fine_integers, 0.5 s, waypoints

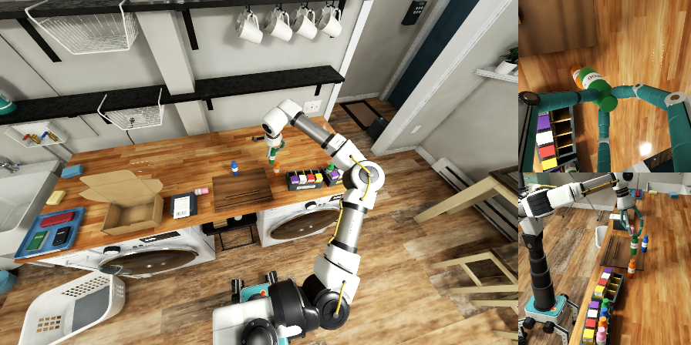R 678 -203 1263, 37 -13 -92, 76 -52 38, 18, tips 0 -14 198, 15 7 198, -15 7 198. Camera 59 -20 1935, 59 -10 -80, -18 -98 0
67826,-20261,126323,24814,13411,3812,1842,0,-1394,19753,1462,741,19821,-1473,742,19823

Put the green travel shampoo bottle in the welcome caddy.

62500,-31321,125351,24563,14768,3637,368,0,-309,19420,-502,-247,19051,600,-105,19023
